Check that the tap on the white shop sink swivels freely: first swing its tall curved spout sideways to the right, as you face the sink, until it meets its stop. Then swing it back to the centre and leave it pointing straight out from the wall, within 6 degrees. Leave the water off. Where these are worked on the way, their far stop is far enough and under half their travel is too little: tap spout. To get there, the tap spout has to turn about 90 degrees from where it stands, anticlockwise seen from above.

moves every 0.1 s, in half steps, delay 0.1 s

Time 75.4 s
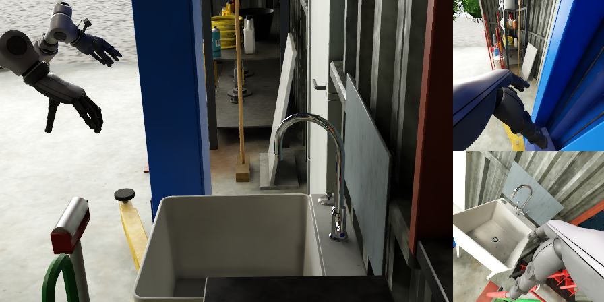C523 R405621589500600500600500506096t515488623i526605624m505606625r484606622l460602603e305570554 L393632792564576493491499400096t515512623i526395624m505394625r484394622l460398603e312637820

hold
B500496500
B499487501
B499474502
B498461503
B498449504
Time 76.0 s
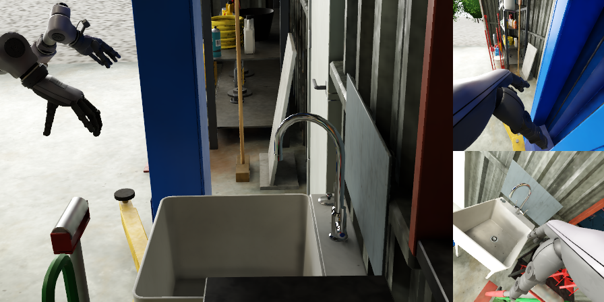C523 R406621580500600500600500506096t515488623i526605624m505606625r484606622l460602603e306570544 L393632783564576493491499400096t515512623i526395624m505394625r484394622l460398603e312637811

B497441504
B497438504
B497436504
B498437505
B498441505
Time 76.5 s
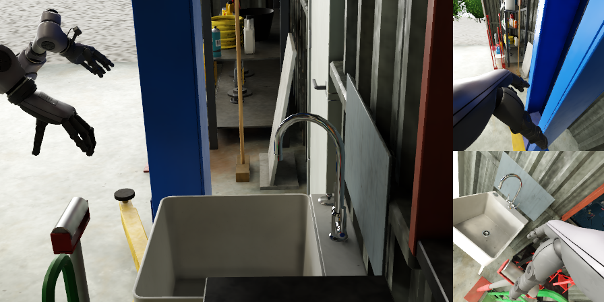C523 R408621552500600500600500508096t515488623i526605624m505606625r484606622l460602603e308570518 L392632755564576494492499400096t515512623i526395624m505394625r484394622l460398603e311637785

B498449504
B498459503
B499470502
B499483501
B501494500
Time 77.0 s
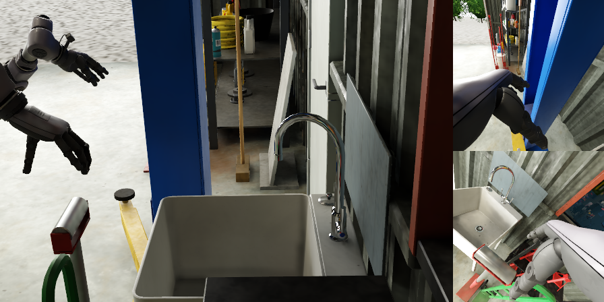C523 R410621529500600500600500509096t515488623i526605624m505606625r484606622l460602603e311570492 L392632732564576495494499400096t515512623i526395624m505394625r484394622l460398603e310637758

B506496498
B514491497
B522483495
B529476493
B535471491
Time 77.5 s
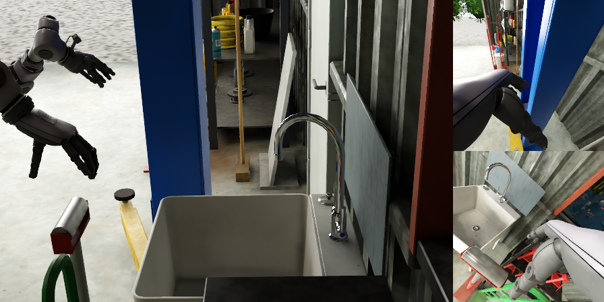C523 R418621523500600500600500507096t515488623i526605624m505606625r484606622l460602603e318570486 L402632725564576494492499400096t515512623i526395624m505394625r484394622l460398603e321637753

B542466490
B547462489
B551458488
B552457488
B554456488
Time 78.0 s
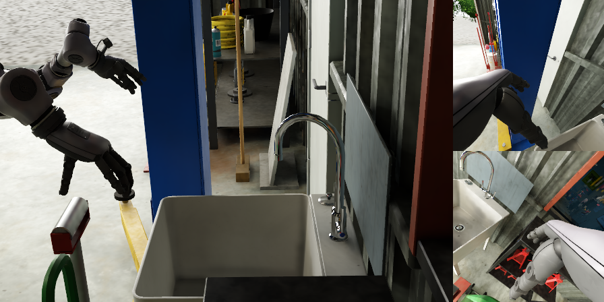C523 R440621499500600500600500503096t515488623i526605624m505606625r484606622l460602603e338570466 L432632702564576491488499401096t515512623i526395624m505394625r484394622l460398603e352637732

B554456487
B553457487
B551459488
B548461489
B545464490
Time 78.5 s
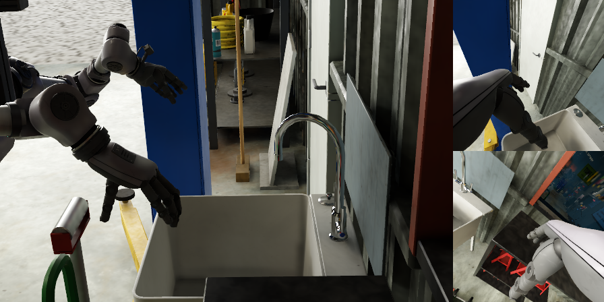C523 R464621472500600500600500499096t515488623i526605624m505606625r484606622l460602603e361570443 L465632675564576489484499401096t515512623i526395624m505394625r484394622l460398603e387637709

B539469491
B533473492
B526479493
B519484495
B511491497
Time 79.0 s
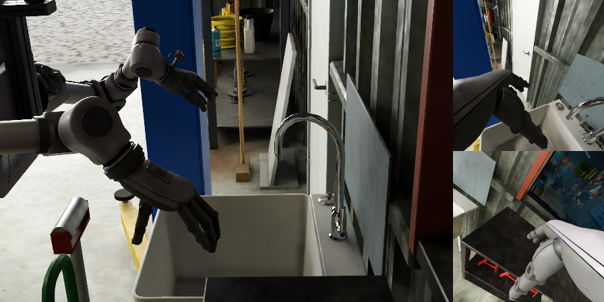C523 R477621454500600500600500496096t515488623i526605624m505606625r484606622l460602603e373570429 L485632658563576487481499402096t515512623i526395624m505394625r484394622l460398603e407637694

hold
hold
hold
hold
hold
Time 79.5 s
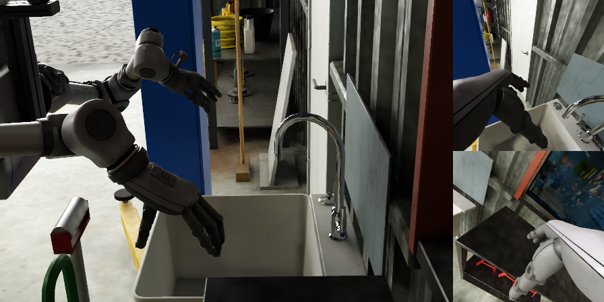C523 R477621454500600500600500496096t515488623i526605624m505606625r484606622l460602603e374570429 L485632657563576487481499402096t515512623i526395624m505394625r484394622l460398603e408637693

hold
L500502500496498499500t500498501i500502501m500502500r500503500l500502501
L502502500490494499500t500495501i499505501m500506500r501506500l501504502
L504504499480490499500t500491501i499509501m500509500r501509500l501506503
L506506499473486498500t500490501i499510500m500511500r501510500l501507503
L506508501469482497500t500489500i499510500m500511500r501510500l501506503
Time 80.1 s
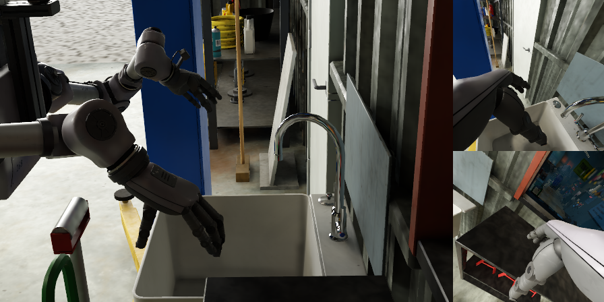C523 R478621454500600500600500496096t515488623i526605624m505606625r484606622l460602603e374570429 L486633657565574482486489402088t515505624i525402626m505401625r485401622l461403606e408637693

L506508499467480497500t500489500i499510500m500511500r501510500l501506503
L506506499467480499500t500495500i500502500m500501500r501506500l501506502
L506506499465480499500t501481500i499510500m500506500r500505500l501507502
L506506501467480499500t500498500i500501500m500502500r500501500l500499500
L504506501468478501500t500494500i500503500r500502500l500499500
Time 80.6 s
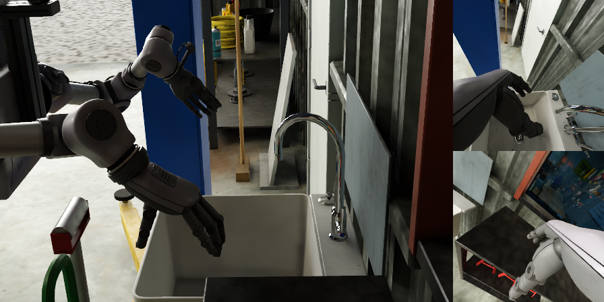C523 R478621454500600500600500496096t515488623i526605624m505606625r484606622l460602603e374570429 L488634656570566473503460409059t516487625i524415626m505412625r486413622l464413609e408637693

L504504499470478500500t499507500i500498500m500501500l500502500
L504504499470478500500l500502500
L504504501470478500500
L504504501470476502500l500501500
L504504501470476502500
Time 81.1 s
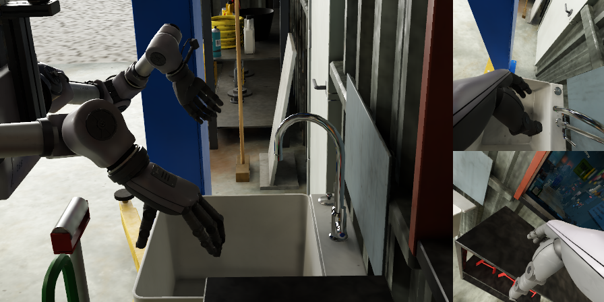C523 R477621454500600500600500496096t515488623i526605624m505606625r484606622l460602603e374570429 L489635656576558471521436426063t515492625i524414626m505414625r486414622l463412609e409637693

L506504501470476502500
L504502501472476502500
L504502499472476504500
L504502499470476504500
L504502501470476504500
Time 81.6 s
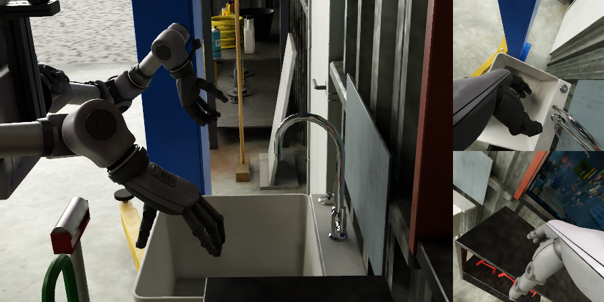C523 R477621454500600500600500496096t515488623i526605624m505606625r484606622l460602603e374570429 L490636656580553473536421450063t515492625i524414626m505414625r486414622l464414609e410637692

L504502501472474504500
L504502501473474506500
L504500499473476506500
L504500499473474508500
L506500499473474508500
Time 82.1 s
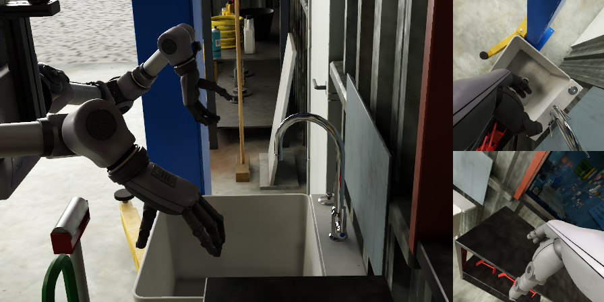C523 R477621454500600500600500496096t515488623i526605624m505606625r484606622l460602603e374570429 L492636657584551479549414485063t515492625i524414626m505414625r486414622l464414609e412637691

L508502499473474508500
L506502499473476508500
L508500499473474508500
L510500497475474508500
L510500497475474510500
